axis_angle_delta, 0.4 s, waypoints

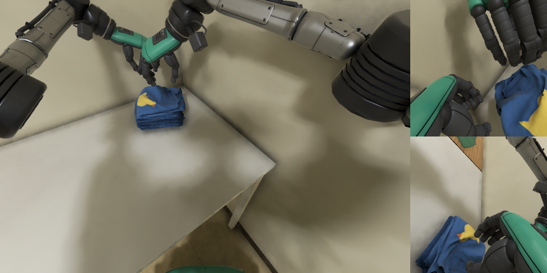R 617 123 184, 31 7 -95, -20 98 1, 43, tips 15 18 124, 21 76 126, 4 76 126, -13 76 122, -28 78 110. L 732 203 165, 16 -9 -98, -29 95 -13, 36, tips 15 -21 124, 21 -72 125, 4 -72 125, -13 -73 122, -28 -75 109. Base. Head 0 34. Camera 185 0 407, 68 0 -74, 0 -100 0

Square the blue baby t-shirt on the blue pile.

right position: -2.2 1.0 7.1; rotation: -0.25 0.05 -0.97 1.4; gripper: 4.3; thumb: 0.0 0.0 0.0; index: 0.0 0.1 0.0; middle: 0.0 0.0 0.0; ring: 0.0 0.0 0.0; little: 0.0 0.0 0.0
left position: -0.2 -1.1 -0.3; rotation: -0.01 0.30 0.95 5.2; gripper: 1.3; thumb: 0.1 -1.5 -0.2; index: 0.0 1.3 -0.1; middle: 0.0 1.0 0.0; ring: 0.0 1.2 0.0; little: 0.1 1.2 0.0
base: 0.0 0.0 0.0
